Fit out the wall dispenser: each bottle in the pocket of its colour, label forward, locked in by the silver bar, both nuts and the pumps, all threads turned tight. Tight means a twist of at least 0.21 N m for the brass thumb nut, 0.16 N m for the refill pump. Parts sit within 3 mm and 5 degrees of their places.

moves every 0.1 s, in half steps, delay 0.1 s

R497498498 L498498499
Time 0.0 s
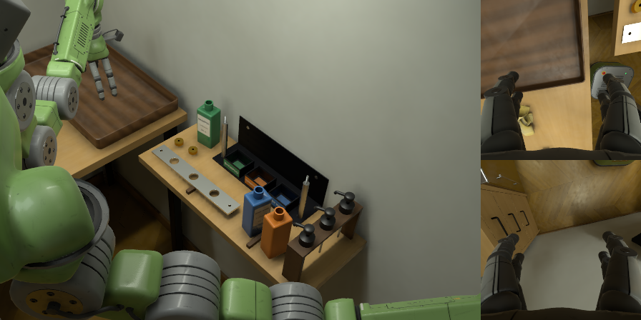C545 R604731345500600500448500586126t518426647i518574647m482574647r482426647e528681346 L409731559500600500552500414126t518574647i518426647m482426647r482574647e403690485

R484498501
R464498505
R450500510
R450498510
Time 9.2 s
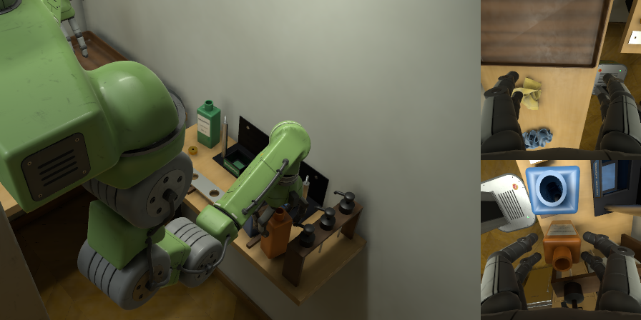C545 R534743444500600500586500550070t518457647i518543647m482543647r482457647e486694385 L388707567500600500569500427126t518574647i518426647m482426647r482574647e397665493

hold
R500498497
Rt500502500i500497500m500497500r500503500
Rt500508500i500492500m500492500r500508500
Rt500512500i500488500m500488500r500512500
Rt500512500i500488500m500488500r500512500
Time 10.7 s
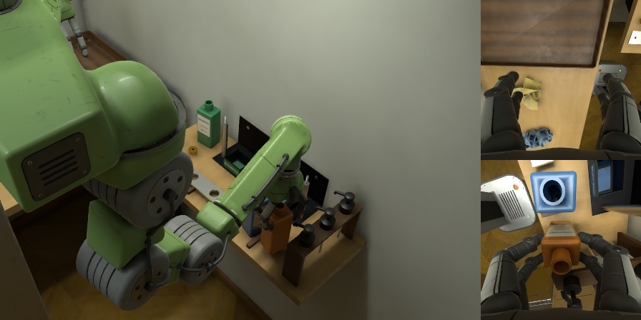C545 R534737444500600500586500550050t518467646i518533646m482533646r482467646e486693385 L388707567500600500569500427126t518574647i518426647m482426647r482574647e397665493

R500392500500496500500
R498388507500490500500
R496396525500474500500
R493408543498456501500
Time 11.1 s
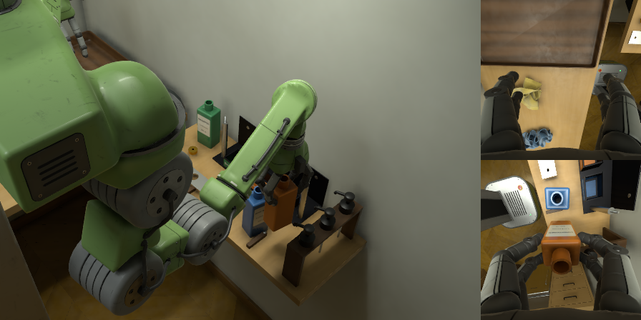C545 R534714446501600501583499555050t518467646i518533646m482533646r482467646e488681388 L388707567500600500569500427126t518574647i518426647m482426647r482574647e397665493

R491432566498436501500
R490456583500418500500
R488484593502406499500e516456563 Le501502502
R486506600502402499500e515468569
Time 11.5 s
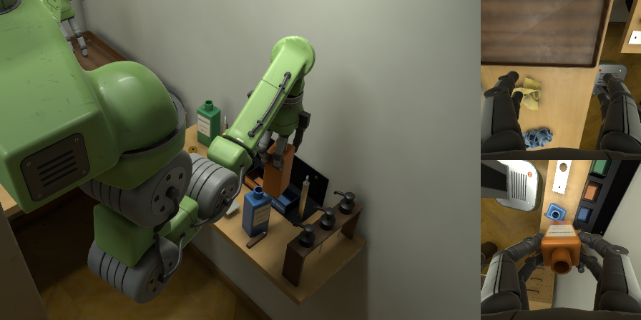C545 R532701461500600500545500589050t518468646i518533646m482533646r482467646e492666398 L388707567500600500569500427126t518574647i518426647m482426647r482574647e397665493

R485528601502402499500e515488572
R485544598503402500500e512496572
R487556591503408500500
R489568584503416500500
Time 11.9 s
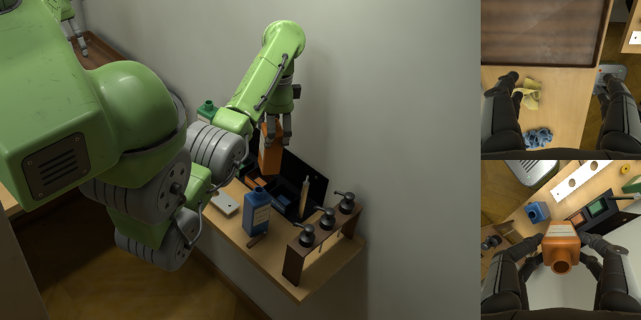C545 R529708483500600499474501597050t518468646i518533646m482533646r482467646e495661413 L388707567500600500569500427126t518574647i518426647m482426647r482574647e397666493

R491578569503432500500
R493580549504448499500
R497568527504470499500
R497550508504488499500
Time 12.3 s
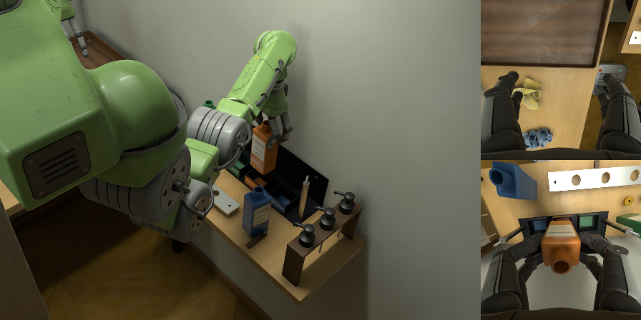C545 R527724497500600499434501575050t518467646i518533646m482533646r482467646e497662425 L388707567500600500569500427126t518574647i518426647m482426647r482574647e397666493

R499528498
hold
hold
hold
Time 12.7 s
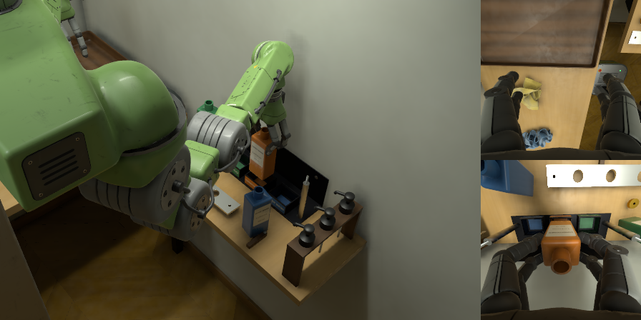C545 R527729498501600500432500573050t518467646i518533646m482533646r482467646e497665426 L388707567500600500569500427126t518574647i518426647m482426647r482574647e397666493

R500510497501498502500
R500520497
R502526496
R502528496
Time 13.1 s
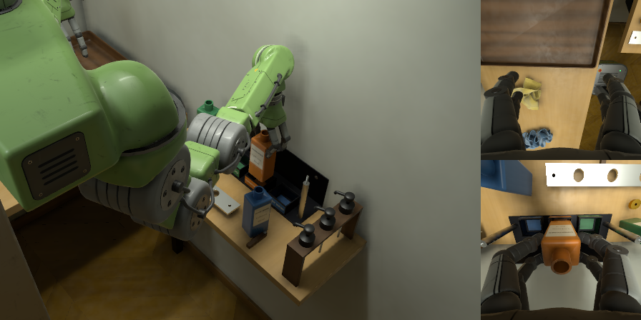C545 R527732498500600501431499573050t518467646i518533646m482533646r482467646e497666426 L388707567500600500569500427126t518574647i518426647m482426647r482574647e397666493

R499532496
R500534497
R499532498
R499524498
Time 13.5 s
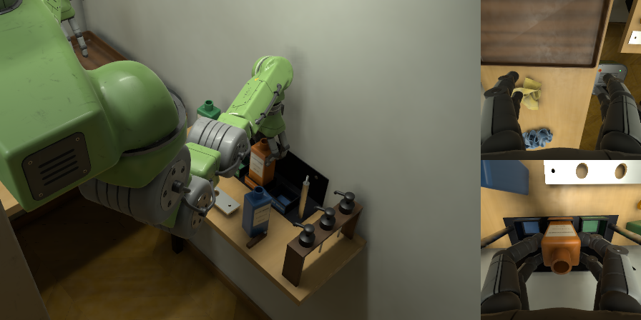C545 R527740498500600501431499573050t518467646i518533646m482533646r482467646e497669426 L388707567500600500569500427126t518574647i518426647m482426647r482574647e397666493

R499514496
hold
hold
Rt500511497i500482496m500482496r500517496
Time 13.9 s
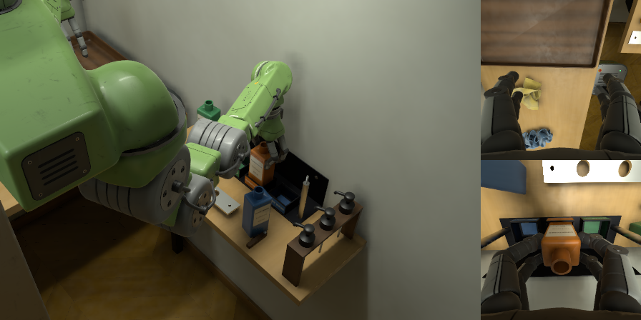C545 R527742498500600501431499573050t518467646i518533646m482533646r482467646e497670427 L388707567500600500569500427126t518574647i518426647m482426647r482574647e397666493

Rt500499500i500499500m500499500r500501500
Ri500501500m500501500r500499500
Rt500499500i500502500m500502500r500499500
Rt500499500i500502500m500502500r500499500
Rt500498500i500502500m500502500r500498500
Rt500495500i500504500m500504500r500495500
Rt500496500r500496500
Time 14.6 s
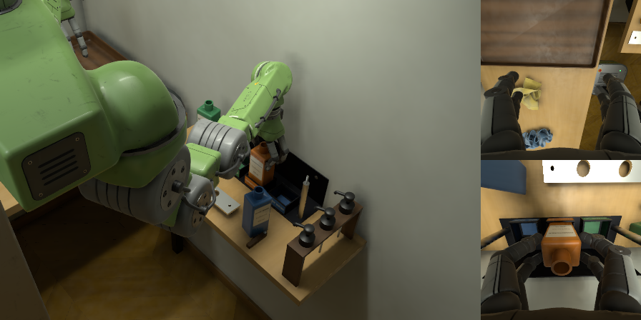C545 R527743498500600501431499573057t518464646i518537646m482537646r482464646e497670427 L388707567500600500569500427126t518574647i518426647m482426647r482574647e397666493

hold
Ri500501500m500501500
R499488496
R499470496
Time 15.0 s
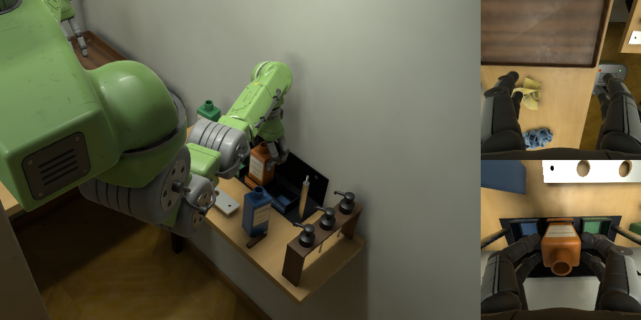C545 R527743498500600501431499573063t518461646i518539646m482539646r482461646e497670426 L388707567500600500569500427126t518574647i518426647m482426647r482574647e397666493

R498454491
R494442481500502500500
R487442461500504500500
R476450433500508500500
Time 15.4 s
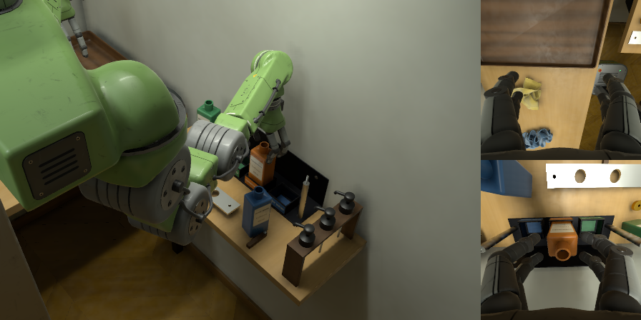C545 R526732496500600501432499573063t518461646i518539646m482539646r482461646e496669424 L388707567500600500569500427126t518574647i518426647m482426647r482574647e397666493

R469464410500510500500
R470478399498512501500
R480492395496516501500
R497504396496518501500
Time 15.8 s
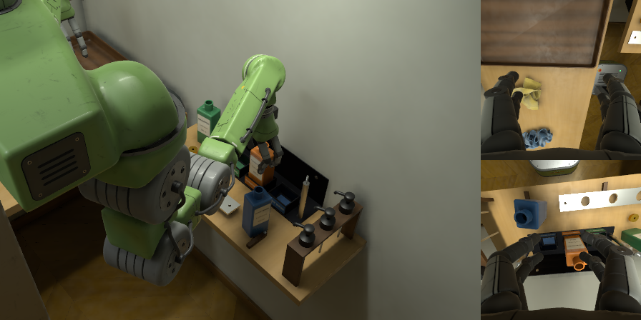C545 R520726477500600502438499578063t518461646i518539646m482539646r482461646e490674408 L388707567500600500569500427126t518574647i518426647m482426647r482574647e397666493

R510512411497518500500
R516516436498514501500e491508457
R515512463498510501500
R510506484
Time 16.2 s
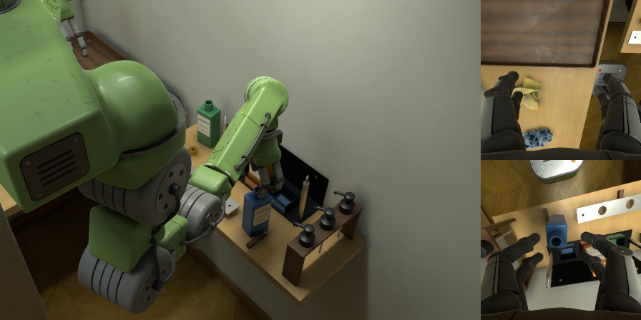C545 R522728461500600502447499585063t518461646i518539646m482539646r482461646e486677394 L388707567500600500569500427126t518574647i518426647m482426647r482574647e397666494

hold
hold
hold
R499524496
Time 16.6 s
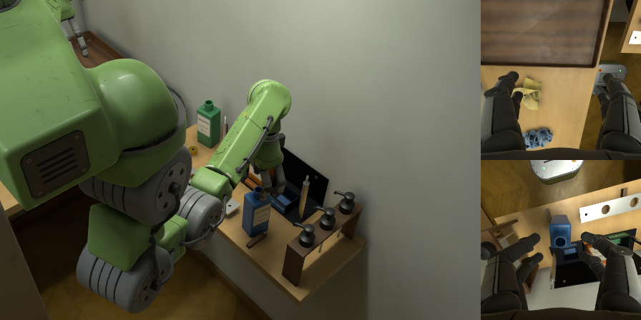C545 R523729460500600501449499586063t518461646i518539646m482539646r482461646e486678393 L388707567500600500569500427126t518574647i518426647m482426647r482574647e397666493

R499548496497498500500
R499556496
R500550497
R500544497
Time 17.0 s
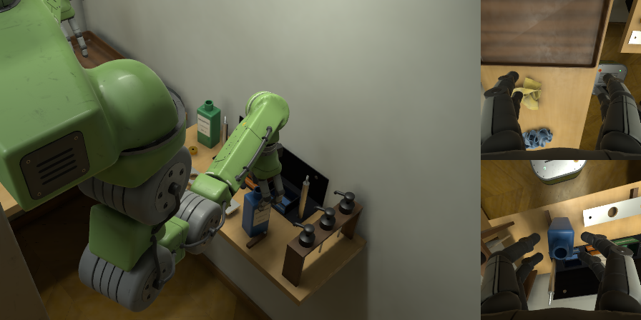C545 R523738460500600499448501585063t518461646i518539646m482539646r482461646e486681393 L388707567500600500569500427126t518574647i518426647m482426647r482574647e397666493

R500534497
R499520496
R499506496
hold
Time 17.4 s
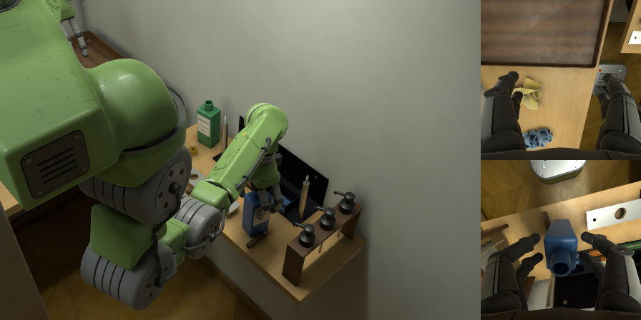C545 R523745460500600499448501585063t518461646i518539646m482539646r482461646e486684392 L388707567500600500569500427126t518574647i518426647m482426647r482574647e397666493

hold
Rt500505500i500494500m500494500r500506500
Rt500511500i500489500m500489500r500511500
Rt500512500i500488500m500488500r500512500
Rt500512500i500488500m500488500r500512500
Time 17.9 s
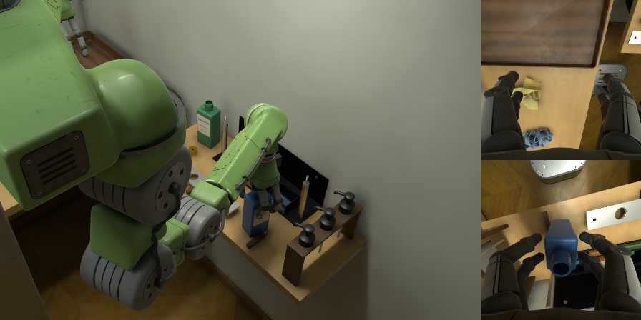C545 R523744460500600499448501585054t518465646i518535646m482535646r482465646e486684392 L388707567500600500569500427126t518574647i518426647m482426647r482574647e397666493

Rt500505499i500492499m500492499r500508499
Rt500512496i500481494m500481494r500519494
Rt500520492i500469488m500469488r500530488
Rt500522492i500467487m500468487r500532487
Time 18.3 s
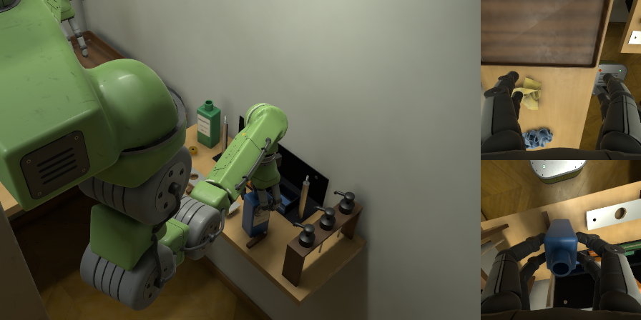C545 R523744460500600499448501585041t518472646i518529646m482528646r482472646e486684392 L388707567500600500569500427126t518574647i518426647m482426647r482574647e397666493

R502488499500502500500i500468488
R503472500500504500500
R512460511500524500500
R525454526500552500500
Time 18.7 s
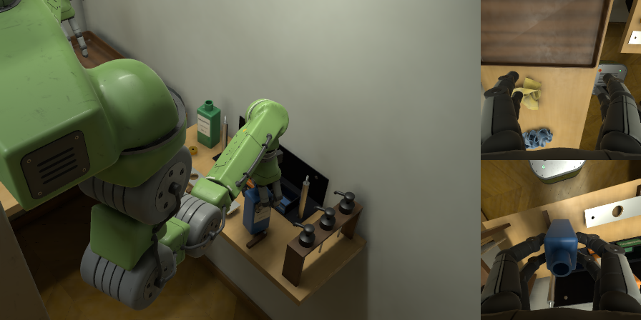C545 R523741460500600499451500587040t518473646i518528646m482528646r482472646e486683393 L388707567500600500569500427126t518574647i518426647m482426647r482574647e397666493

R537452539500576500500
R544458547500588500500
R546464550501592502500e540476558
R546468550503592500500e538472555
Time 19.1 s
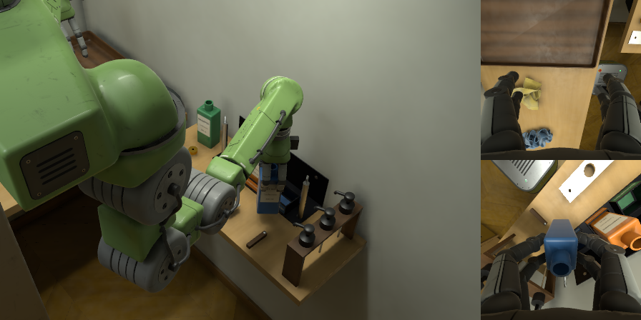C545 R531732470500600499506501600040t518473646i518528646m482528646r482472646e492679402 L388707567500600500569500427126t518574647i518426647m482426647r482574647e397666493

R544476547502590499500
R540484542502584499500
R532498530502566499500
R519514515502538499500
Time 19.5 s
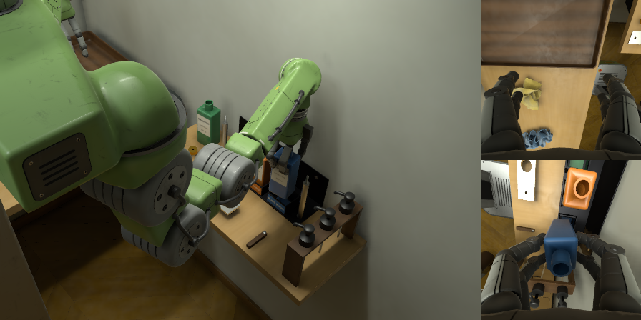C545 R541728480499600500564501577040t518473646i518528646m482528646r482472646e500674414 L388707567500600500569500427126t518574647i518426647m482426647r482574647e397666493

R505516503502514499500
R500508497
hold
hold
